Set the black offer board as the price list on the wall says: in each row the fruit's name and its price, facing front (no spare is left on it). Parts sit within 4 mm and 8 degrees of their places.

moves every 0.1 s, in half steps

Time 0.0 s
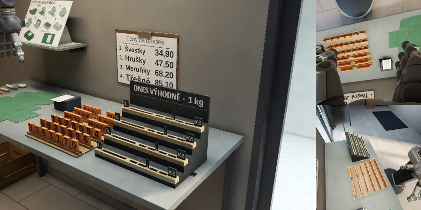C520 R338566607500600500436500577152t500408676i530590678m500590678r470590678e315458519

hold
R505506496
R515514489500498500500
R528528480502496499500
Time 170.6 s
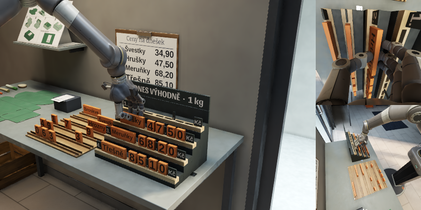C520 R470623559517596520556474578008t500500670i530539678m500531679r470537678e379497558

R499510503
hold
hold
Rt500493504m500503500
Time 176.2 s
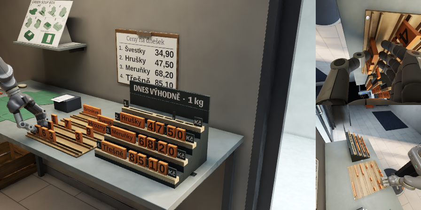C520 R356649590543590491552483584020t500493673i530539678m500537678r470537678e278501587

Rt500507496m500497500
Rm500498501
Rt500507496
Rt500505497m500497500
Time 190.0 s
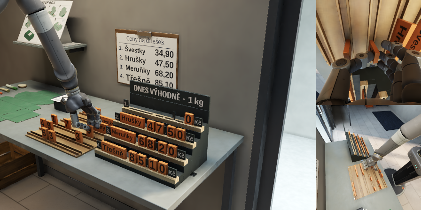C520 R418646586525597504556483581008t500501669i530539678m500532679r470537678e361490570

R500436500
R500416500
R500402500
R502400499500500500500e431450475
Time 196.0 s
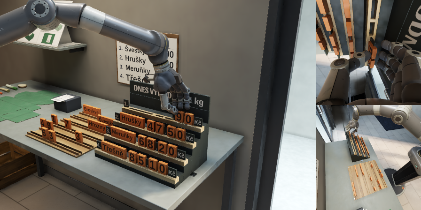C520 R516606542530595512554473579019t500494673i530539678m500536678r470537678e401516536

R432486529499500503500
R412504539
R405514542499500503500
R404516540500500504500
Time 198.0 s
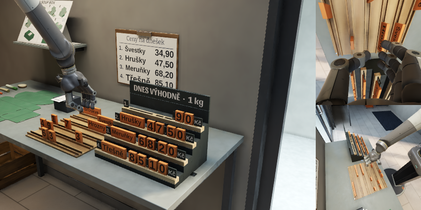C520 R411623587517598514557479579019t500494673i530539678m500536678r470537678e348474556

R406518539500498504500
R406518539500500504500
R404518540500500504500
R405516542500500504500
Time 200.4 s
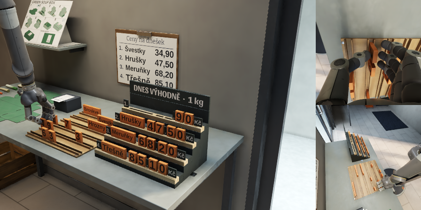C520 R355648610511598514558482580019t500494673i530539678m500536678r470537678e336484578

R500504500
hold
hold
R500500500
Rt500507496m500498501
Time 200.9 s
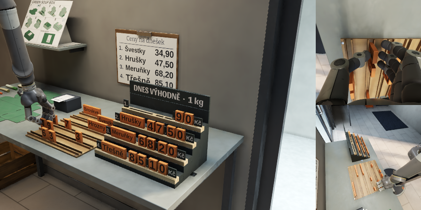C520 R355648610511598515558482580019t500494673i530539678m500536678r470537678e337485578

hold
Rt500507496
Rm500497500
Rm500496500
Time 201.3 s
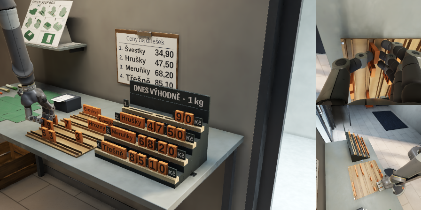C520 R355648610511598515558482580011t500500669i530539678m500534679r470537678e337485578

Rt500502499
Rm500496500
Rt500503499m500496499
hold
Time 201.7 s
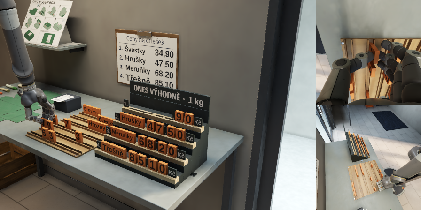C520 R355648610511598515558482580008t500501669i530539678m500532679r470537678e337485578

Rt500503499m500496499
hold
hold
R500484500
R500464500
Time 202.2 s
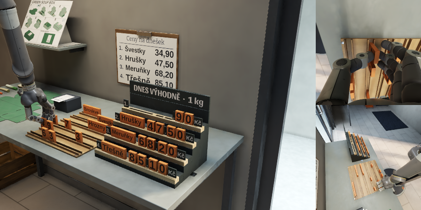C520 R355647610510598515558482580007t500502669i530539678m500532679r470537678e336484577

R500440500
R504424498
R518424492e431458455
R537432485
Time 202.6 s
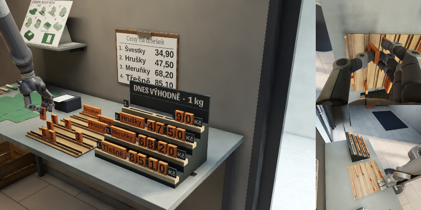C520 R357632610510598515558482580007t500502669i530539678m500532679r470537678e322474569

R562446476
R581458469
R589468463502500499500
R592474462
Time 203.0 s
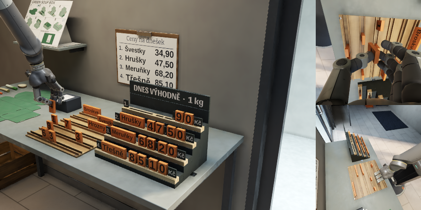C520 R373622603510598516558481580007t500502669i530539678m500532679r470537678e326470560

R595478463501500497500
R593480463
R592480462501502497500
R594478461
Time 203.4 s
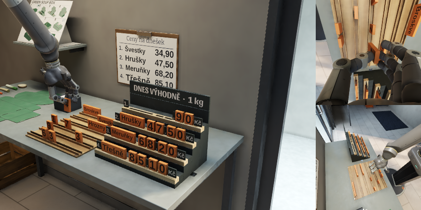C520 R394617595512598517558480579007t500502669i530539678m500532679r470537678e336469555

R594478461501500497500e537506489
R593480463501500497500e536508492
R591480464503500497500e540508490
R592478462e541510490
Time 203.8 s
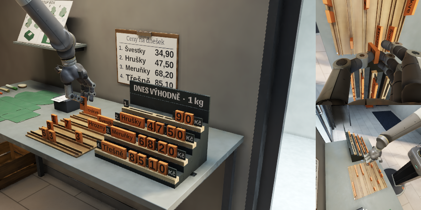C520 R415612587513597518557478579007t500502669i530539678m500532679r470537678e344470552

R592478462504500498500e542512491
R593478463e542516491
R593480463501500497500
R592478462503500497500
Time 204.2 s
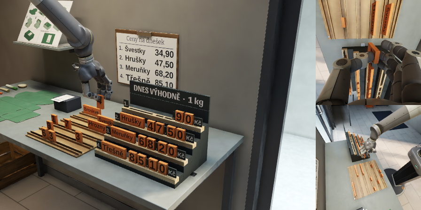C520 R436608578514597520557476579007t500502669i530539678m500532679r470537678e354474551

R592478462
R592478462503500497500
R593480463
R593480463503502497500
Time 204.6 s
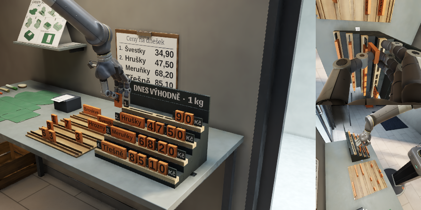C520 R456603570515596521556474578007t500502669i530539678m500532679r470537678e365479548

R592478462
R592478462e553538491
R592478462503500497500e557542489
R593480463
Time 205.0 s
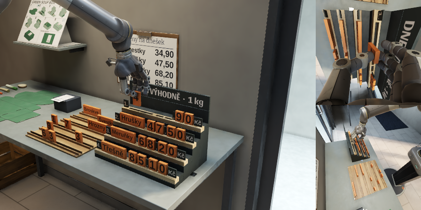C520 R475599562516596522557473578007t500502669i530539678m500532679r470537678e377488545

R592480462
R592482462503500497500
R588492466
R580506467
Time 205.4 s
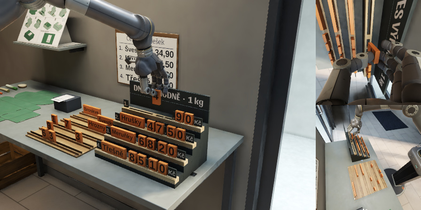C520 R498595553517596524556471577007t500502669i530539678m500532679r470537678e391501540

R560526477
R540542486
R517544494
R505538497
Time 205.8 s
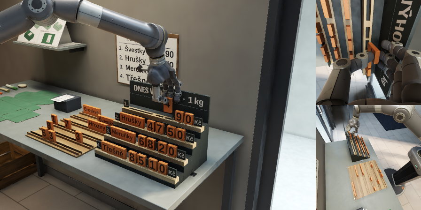C520 R507601549517596524556470577007t500502669i530539678m500532679r470537678e399513536

R498522501
hold
hold
R500498500
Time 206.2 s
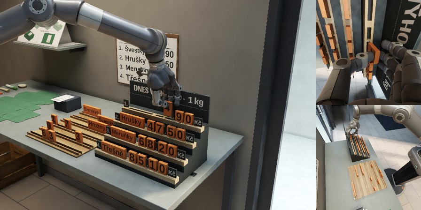C520 R507605549518595524556470577007t500502669i530539678m500532679r470537678e399513536

R502500499
R504508498501500502500
R505514497
R504516498
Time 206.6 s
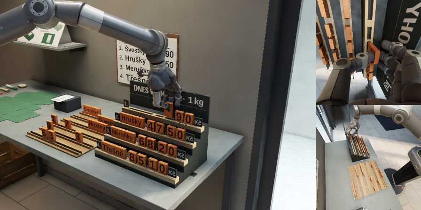C520 R508607549517595524556470577007t500502669i530539678m500532679r470537678e400515535

R500516500
R498516501
R500518500
R500518500
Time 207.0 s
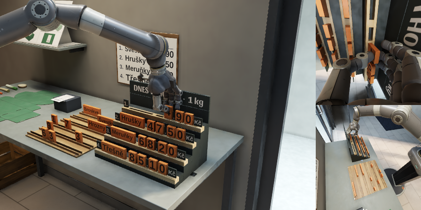C520 R508611549517595524556470577007t500502669i530539678m500532679r470537678e401517535

R500516500
hold
R500502500
hold
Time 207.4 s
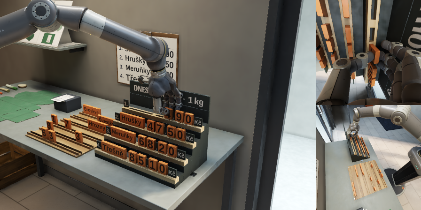C520 R508613549517595524556470577007t500502669i530539678m500532679r470537678e401518535

hold
Rt500493504m500503500
hold
hold
Rt500493503m500503500
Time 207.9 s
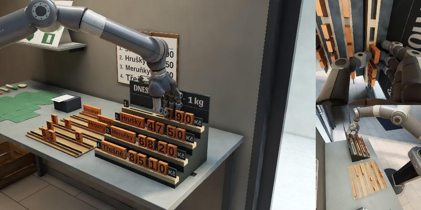C520 R508613549517595525556470577016t500496672i530539678m500535679r470537678e401518535

Rt500496501m500502499
Rt500498500
hold
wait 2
R498486501
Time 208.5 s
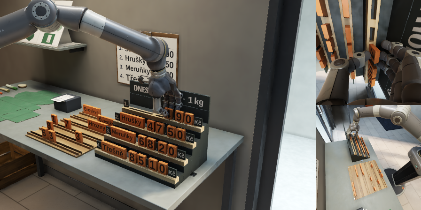C520 R508613549517595524556470577020t500493673i530539678m500536678r470537678e401518535

R496470502
R482462504
R464466508e472452520
R439478515499500503500
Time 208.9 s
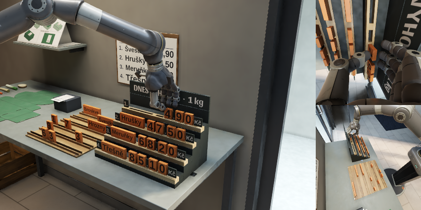C520 R504606550518595525556470577020t500493673i530539678m500536678r470537678e397510537

R419492520
R407504523496500502500
R404514522
R404520522495500504500
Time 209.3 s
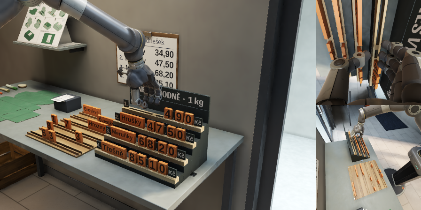C520 R484606555517596523557471577020t500493673i530539678m500536678r470537678e385495542

R404522522
R406522521495500504500
R406522521495500504500
R407522523495500504500
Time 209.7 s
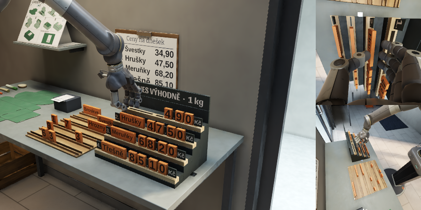C520 R463612559515597520557475578020t500493673i530539678m500536678r470537678e374485545

R407522523495498504500e456472518
R406522521e457476518
R406522521497500503500e458476513
R406524521495500504500e461480511
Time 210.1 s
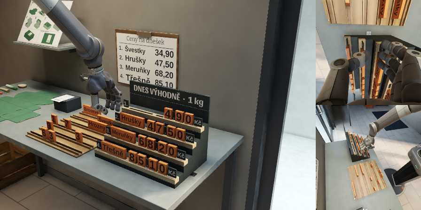C520 R442617564513597518557478579020t500493673i530539678m500536678r470537678e364479548

R409526522495500504500
R409530522
R411534521497500503500
R416542519
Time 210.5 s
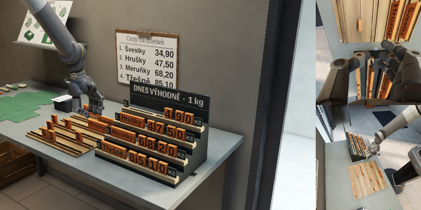C520 R422623569511598516558481579020t500493673i530539678m500536678r470537678e357475550

R425550519496498502500
R444554513
R462556509
R482548504501500502500
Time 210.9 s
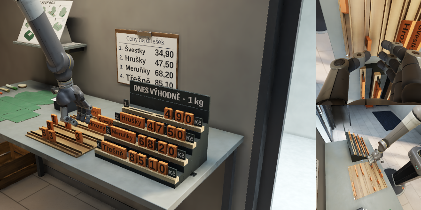C520 R409633572511598514558482580020t500493673i530539678m500536678r470537678e360478552

R494536501
R498520501
hold
hold
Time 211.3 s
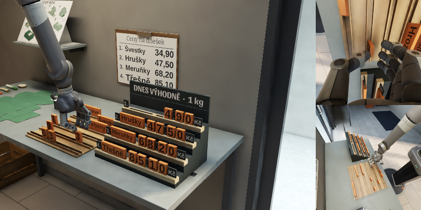C520 R408640573510598514558483580020t500493673i530539678m500536678r470537678e365481551

hold
R502512499
R501524497
R499528498
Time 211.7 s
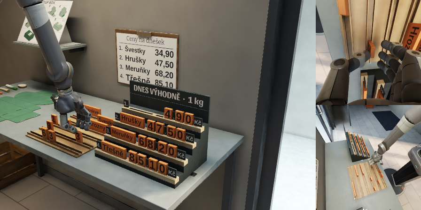C520 R408643572510598514558483580020t500493673i530539678m500536678r470537678e368482551

R500528500
R501524502
R501516502
R500508500
